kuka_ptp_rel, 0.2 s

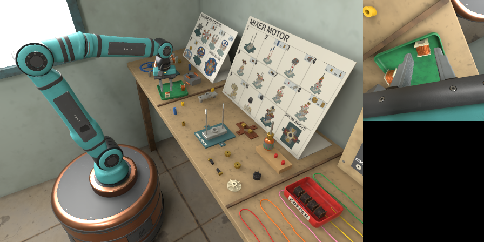R joints -38 -17 127 0 71 -59, 376 246 59, 0 0 -100, -99 -13 0, 38. Camera 545 -952 802, -7 78 -63, 100 3 -7

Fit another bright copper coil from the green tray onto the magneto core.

PTP_REL {A1 0.02, A2 0.47, A3 1.18, A4 0.02, A5 -1.59, A6 0.49}
